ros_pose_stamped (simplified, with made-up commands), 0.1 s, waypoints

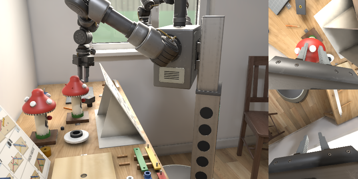R 379 -456 313, 0 0 -100, 96 29 0, 33. L 482 225 199, 4 7 -100, -95 32 -1, 33. Camera -169 1272 518, 32 -90 -30, -94 -34 -1
right_pose: {position: {x: 0.3788, y: -0.4563, z: 0.3135}, orientation: {x: -0.598, y: -0.802, z: 0.001, w: 0.002}}
right_gripper: {position: 0.0332}
left_pose: {position: {x: 0.4820, y: 0.2251, z: 0.1990}, orientation: {x: -0.582, y: 0.812, z: 0.018, w: 0.035}}
left_gripper: {position: 0.0335}

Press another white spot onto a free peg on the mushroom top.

right_pose: {position: {x: 0.3779, y: -0.4559, z: 0.3132}, orientation: {x: -0.600, y: -0.800, z: 0.001, w: 0.002}}
left_pose: {position: {x: 0.4854, y: 0.2157, z: 0.2140}, orientation: {x: -0.582, y: 0.812, z: 0.018, w: 0.035}}
